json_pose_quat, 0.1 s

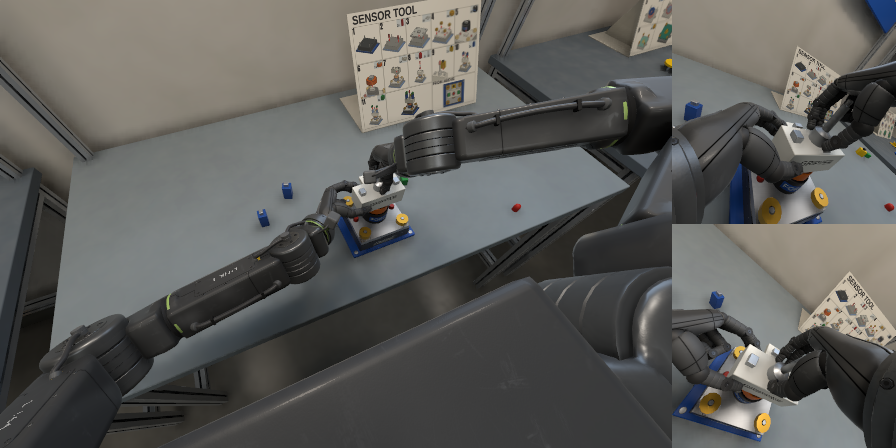R 428 -255 154, 0 0 -100, 99 -16 0, 24, tips 13 21 105, 20 57 105, 4 57 105, -8 35 47, -18 35 43. L 428 -216 120, 0 -94 -34, -100 0 0, 40, tips 13 -12 104, 20 -65 105, 5 -65 105, -8 -36 47, -18 -35 43. Base. Head -23 57. Camera 118 -29 583, 50 -21 -84, -39 -92 0
{"right": {"position": [0.428, -0.255, 0.154], "rotation": [0.000, 0.761, 0.649, 0.000], "gripper": 0.024, "thumb": [0.013, 0.021, 0.105], "index": [0.020, 0.057, 0.105], "middle": [0.004, 0.057, 0.105], "ring": [-0.008, 0.035, 0.047], "little": [-0.018, 0.035, 0.043]}, "left": {"position": [0.428, -0.216, 0.120], "rotation": [0.405, 0.579, -0.580, 0.406], "gripper": 0.040, "thumb": [0.013, -0.012, 0.104], "index": [0.020, -0.065, 0.105], "middle": [0.005, -0.065, 0.105], "ring": [-0.008, -0.036, 0.047], "little": [-0.018, -0.035, 0.043]}, "base": [0.000, 0.000, 0.000], "head": [-0.399, 0.998]}

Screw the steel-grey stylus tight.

{"right": {"position": [0.427, -0.255, 0.154], "rotation": [-0.001, 0.583, 0.813, 0.000], "gripper": 0.032, "thumb": [0.013, 0.017, 0.105], "index": [0.020, 0.061, 0.105], "middle": [0.004, 0.061, 0.105], "ring": [-0.008, 0.035, 0.050], "little": [-0.018, 0.033, 0.045]}, "left": {"gripper": 0.025, "thumb": [0.016, -0.049, 0.091], "index": [0.018, -0.045, 0.100], "middle": [0.005, -0.046, 0.099], "ring": [-0.009, -0.036, 0.046]}}
